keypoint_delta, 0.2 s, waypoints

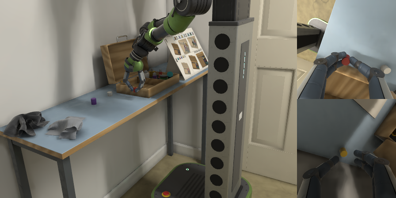R -48 386 1770, -13 97 -20, 3 -20 -98, 35, tips 0 -27 145, 12 26 146, -12 26 147. L -82 385 1260, 0 100 0, -98 0 20, 7, tips 0 14 144, 12 -9 146, -12 -12 146. Base. Camera 443, -1 33 94, 100 4 0

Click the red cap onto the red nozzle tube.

R500500500500499496500501504t500500500i500500500m500499500 L514461534508499501494499500t500482492i500516492m500518492 B500500500
